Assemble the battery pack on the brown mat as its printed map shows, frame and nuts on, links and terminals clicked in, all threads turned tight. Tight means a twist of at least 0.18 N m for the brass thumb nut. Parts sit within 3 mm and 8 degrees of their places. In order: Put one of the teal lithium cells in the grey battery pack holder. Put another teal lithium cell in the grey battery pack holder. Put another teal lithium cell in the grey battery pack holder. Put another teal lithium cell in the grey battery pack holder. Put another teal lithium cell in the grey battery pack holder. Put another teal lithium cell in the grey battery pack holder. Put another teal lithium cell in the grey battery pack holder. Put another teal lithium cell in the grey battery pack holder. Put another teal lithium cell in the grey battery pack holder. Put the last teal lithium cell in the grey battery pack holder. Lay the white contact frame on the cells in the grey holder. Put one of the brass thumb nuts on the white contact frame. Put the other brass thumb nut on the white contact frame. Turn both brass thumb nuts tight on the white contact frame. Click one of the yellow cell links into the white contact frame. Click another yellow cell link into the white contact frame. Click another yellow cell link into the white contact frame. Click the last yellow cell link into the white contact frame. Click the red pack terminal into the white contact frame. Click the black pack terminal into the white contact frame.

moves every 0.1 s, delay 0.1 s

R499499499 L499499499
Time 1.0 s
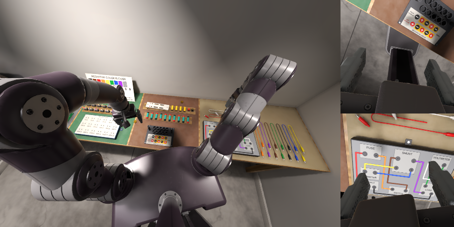C559 R610660364500600500598500521094e577559321 L449639321500600501598500521094e448534270

B502502495
B506509482
B512517464
B517524449
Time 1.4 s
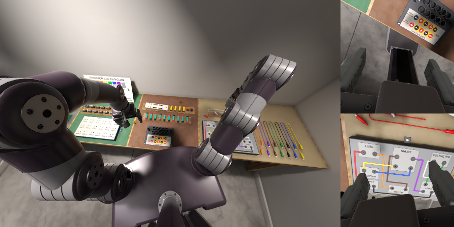C559 R609661364500600500598500521094e575559321 L448638321499600501598500521094e446534270

B521529438
B524532431
B524532431
L501500500 B522530436
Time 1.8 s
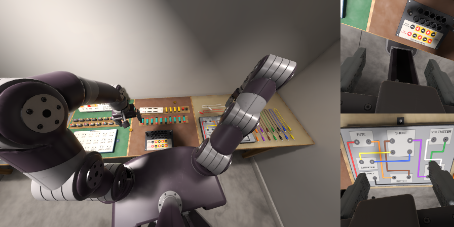C559 R610660364500600500598500521094e578559321 L449639321500600501598500521094e449534270

B518525447
B513518461
B507509479
hold
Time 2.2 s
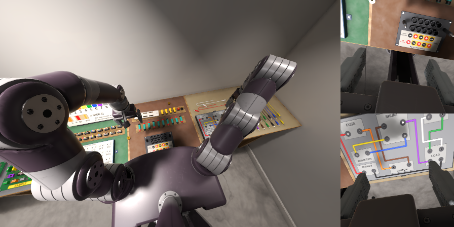C559 R611660364500600500598500521094e579559320 L449639320500600500598500521094e449534269

hold
hold
hold
hold
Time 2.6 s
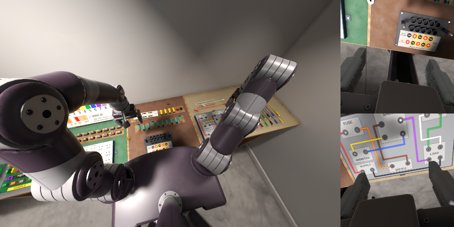C559 R610661364500600500598500521094e577560321 L449639321500600501598500521094e447534270

hold
hold
hold
hold
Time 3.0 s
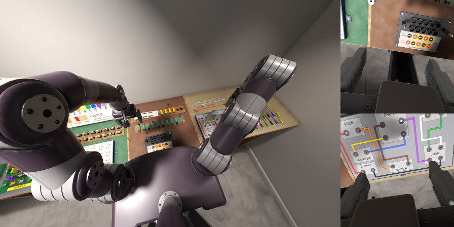C559 R610660364500600500598500521094e578560321 L449639320500600500598500521094e448534270

R499501499 L499501499
R498505499e500507500 L498506499e500507500
R498512499e500514500 L498513499e500514499
R499519499e500520500 L499520498e500520500
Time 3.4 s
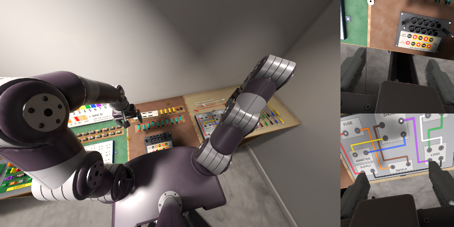C559 R610661364500600500598500521094e577560321 L449639321500600500598500521094e448534270

R500524499e501523501 L500525498e500522503
R500526498e502525501 L500526499e500523504
R499523498e500523500 L499523499e500523501
R499521499e500522500 L499522499e500523500
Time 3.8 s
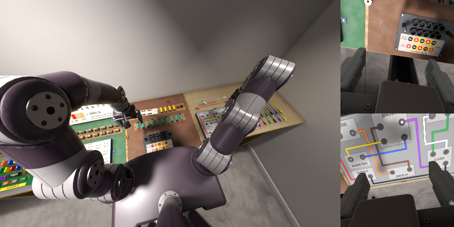C559 R610662364500600500598500521094e578560321 L449640321500600500598500521094e448534271

R499518499e500521500 L499520498e500522499
R499519498e500521500 L499520498e500521500
R499519499e500521500 L499520499e500521500
R499519499e500521500 L499520499e500521500
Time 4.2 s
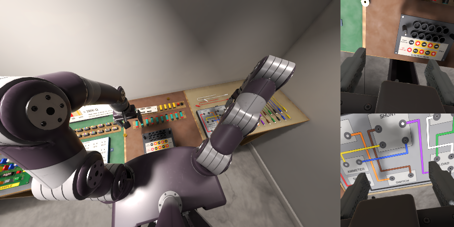C559 R610662364500600500598500521094e578560321 L449641321500600500598500521094e448534271

R499520499e500522500 L499520499e500521500
R499521499e500522500 L499522498e500522500
R500520499e500522500 L499521499e500522500
R499519498e500522500 L499520499e500522499
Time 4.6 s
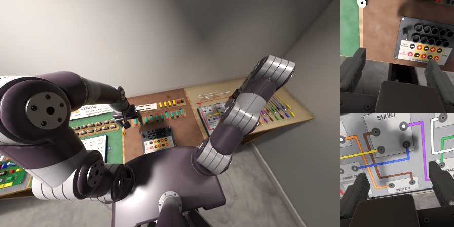C559 R610662364500600500598500521094e578560321 L449641321500600501598500521094e448534271

R499516499e499520498 L499516498e500521496
R499510499e499514498 L499510499e500516496
L499504499
hold
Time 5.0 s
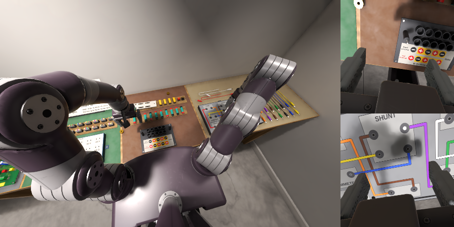C559 R610660364500600500598500521094e577559321 L449639321500600500598500521094e448534270

hold
hold
hold
R491499499500500500460 L499501500501505498460
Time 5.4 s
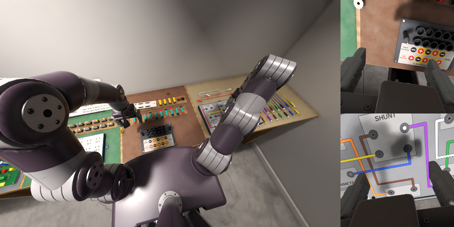C559 R610660364500600500598500521094e577559321 L449639321500600500598500521094e448534270

R481499498500500500460 L498503501501511496460
R465498498500500500460 L497506503502521494460
R452497497 L496509506504529492475
R443497497500499500500 L496511507506533490500
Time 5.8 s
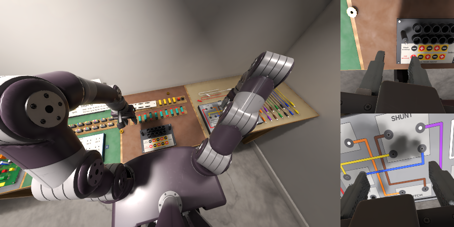C559 R597660364501600500598499521079e570555321 L448641322508600502599492494029e446535273

R441498497500499500460 L496511507508535490500
R440498497500499501476 L496510507510536490500
R439498497 L497510507511536490500
R439498497 L497510507512536491500
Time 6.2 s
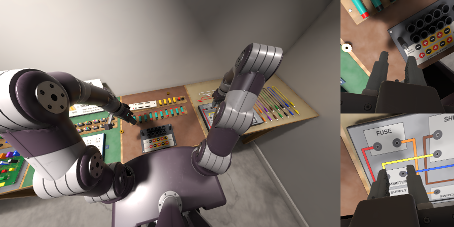C559 R573660363501600500598499522030e557550320 L447646326525597506582482445029e442538279

R439498497 L496510507514535492500
R439498497 L496510507515535492500
R440498498500499501500 L496509507516533492500
R440498498 L497508506515528493500
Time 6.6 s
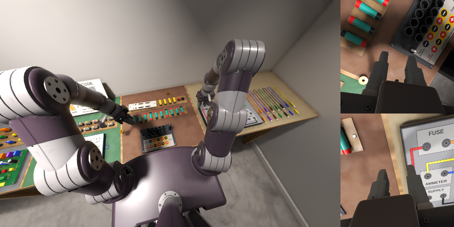C559 R548659362501600500597499522030e544547320 L445650329540591509544490411029e436542285

R440498498 L497506504513522495500
R439498497 L499504502509514497500
R440498497 L500501500504507499500
R440499498500499501500
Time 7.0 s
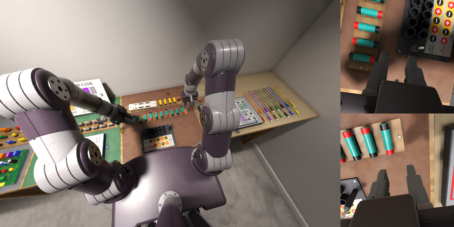C559 R524659362501600500597499523030e532547319 L445653331547588510522500403029e433545288

R441500498 L500499499
R446503498
R451508498
R458513499
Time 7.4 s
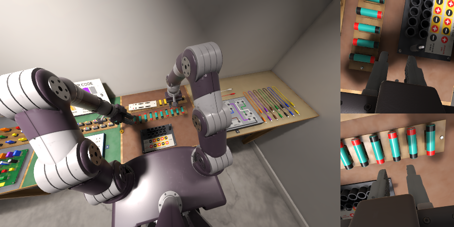C559 R501661361501600500597499524030e519551320 L445652331546588510522500402029e433545288

R463517499
R465520499
R466520498
R467520498
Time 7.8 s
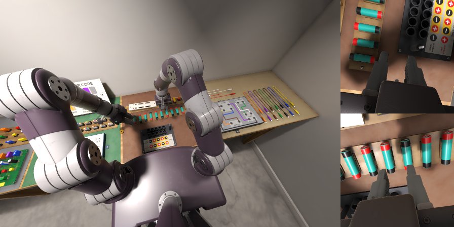C559 R486668361500600500597500524030e509558323 L445652331546588510522500402029e433545288

R470518499
R477514499500500500500
R485509499
R493503499
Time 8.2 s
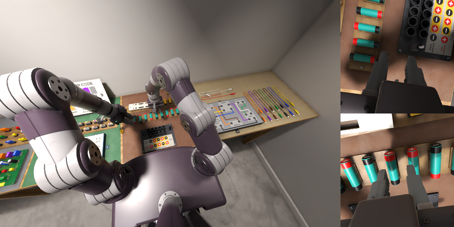C559 R476675360501600500597499524030e503564324 L445653331547588510522500402029e433545288

R498500500
hold
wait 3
R501499499
R502499499 L502499498
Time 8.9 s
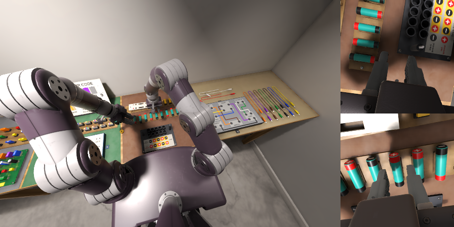C559 R475675361501600500597500524030e502565324 L445652331547588510522500402029e433545288

hold
hold
hold
R500501498
R500504498
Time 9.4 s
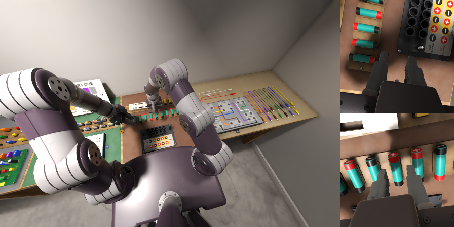C559 R476675361500600500597500524030e502565324 L445652330547588510522500402029e433545288

R499509498500501500500
R499513498
R500514498
R500513499
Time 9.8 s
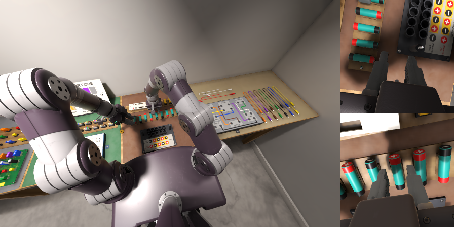C559 R475679360501600500597499523030e501568326 L445652330547588510522500402029e433545288

R501509499
R501505499
R501502499
hold
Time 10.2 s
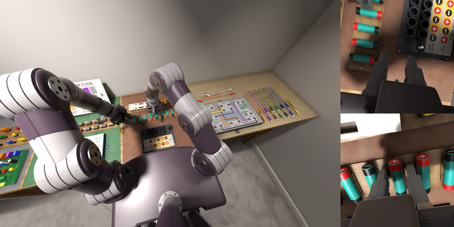C559 R475683360501600500597499523030e500570327 L445652330547588510522500402029e433545287

hold
hold
R501499499500500500484
hold
hold
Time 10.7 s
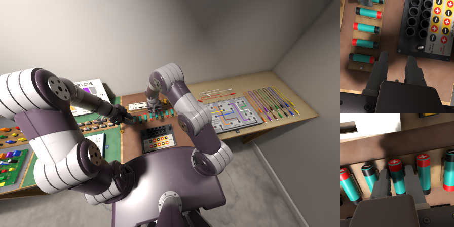C559 R475683360501600500597499523017e500570327 L445652330547588510522500402029e433545287

hold
R501497499
R501494499500500500496
R501486498500502502500
R502478496499505505500
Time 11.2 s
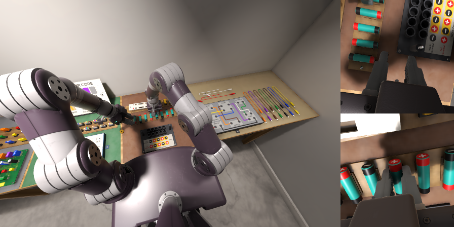C559 R475682360500600500597500523017e501568326 L445652330547588510522500402029e433545287

R504467491496512511500
R506461486493519517500 L501498499
R507462483490526520500 L503496500501500499500
R506467482488530520500 L507493502501500497500
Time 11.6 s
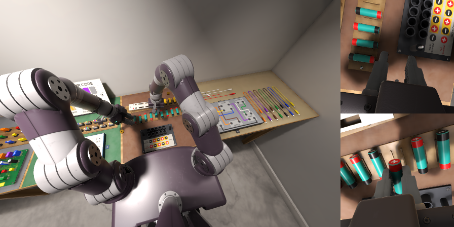C559 R477668356482598496598518502017e512556321 L445652330547588510522500402029e433545287

R503477484486532516500 L516483506502500493500
R500486485483534513500 L525474511503500489500
R499491486481534511500 L531472513503500487500
R500492485479533510500 L533477512503500487500
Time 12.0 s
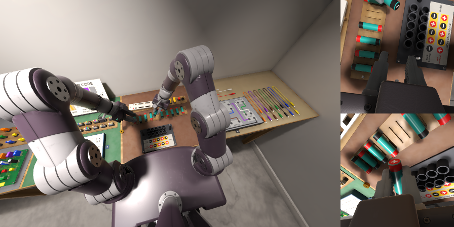C559 R477660349458590490582533453017e519551319 L452645334556582513522500402029e435543286

R500492485478532510500 L530488510503500489500
R500492486477531509500 L526500506502500492500
R500492486476529508500 L523508504501500495500
R500492487477525507500 L521510504501500496500
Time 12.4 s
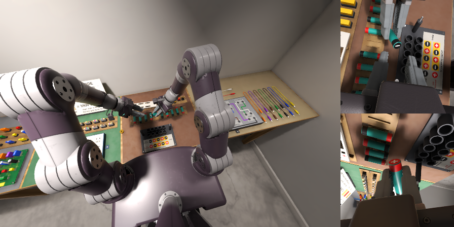C559 R477657344441579487546520414017e524551320 L464641338567573515522500402029e437545289

R500494490482519506500 L516508503
R500496493488512504500 L510505501501499498500
R500498495493506502500
hold
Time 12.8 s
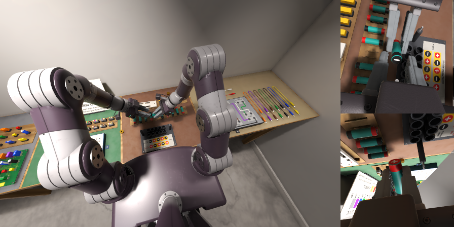C559 R477655340431571485522501403017e526552321 L470645339569571516522500403029e438547291

L500499499
hold
hold
L500501499
L501503499
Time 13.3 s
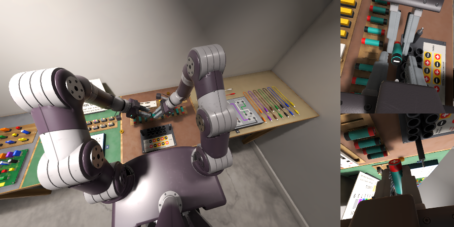C559 R477655340431571484522500402017e526552322 L470645339569571516522500403029e438547291

L502506499
L504508499
L507509500
L509509501
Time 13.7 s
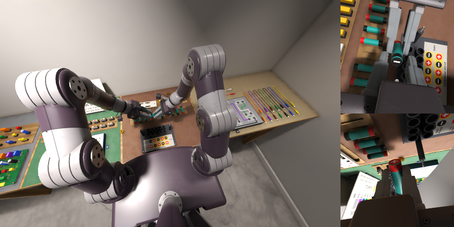C559 R477655340431571484522500402017e526552322 L471648339569570516523500403029e439549294

L508506501
L505504500
hold
hold
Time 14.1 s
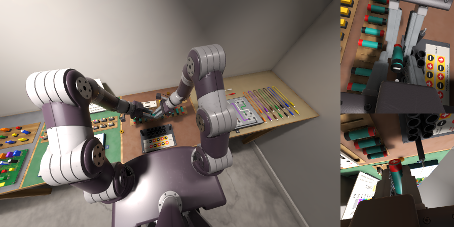C559 R477655340431571484522500402017e526552321 L474651340569571516522500403029e440551295

hold
L500499499500500500485
hold
hold
hold
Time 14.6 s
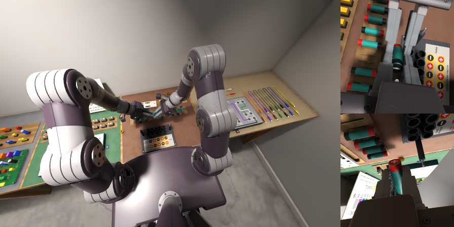C559 R477655340431571484522500402017e526552322 L474650340569571516522500403017e440551295

L500499499500500500496
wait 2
R501499499500500500513
hold
R501498499
R502497500
R507493501501499500500 L500499498500500502500
